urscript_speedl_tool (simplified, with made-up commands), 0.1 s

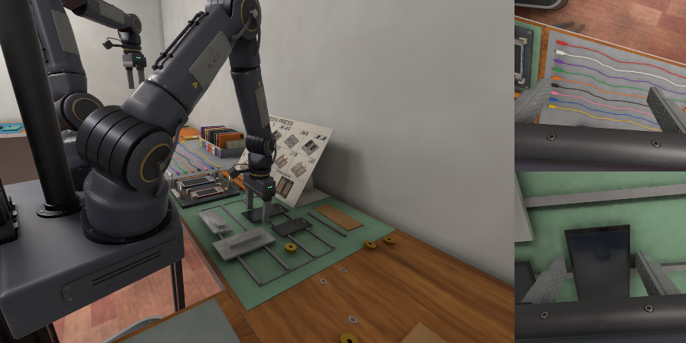R 17 388 678, 0 100 0, -56 0 83, 79. L -495 43 1059, 0 100 0, -70 0 72, 110. Base. Camera 408, 1 35 94, 100 -4 0

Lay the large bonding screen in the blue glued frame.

right: speedl(in_tool([-0.002, 0.001, 0.006, 0.00, 0.00, 0.00]), a=5)
right: rq_move(114)
left: speedl(in_tool([0.000, 0.000, 0.000, 0.00, 0.00, 0.00]), a=5)
left: rq_move(0)
set_base([0.000, 0.000, 0.00])
